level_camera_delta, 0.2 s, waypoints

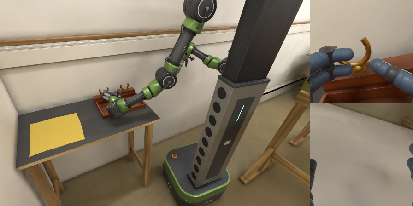R 271 568 1378, -6 99 10, -61 5 -79, 126, tips 0 -75 146, 12 74 147, -12 74 147. L -275 620 998, -61 -5 79, 72 39 58, 21, tips 0 20 129, 12 -18 131, -12 -18 131. Base. Camera 1526, 4 57 82, 100 -7 0

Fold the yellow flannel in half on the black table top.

R502500496501500501500 L510480485t500500500i500500500m500501500
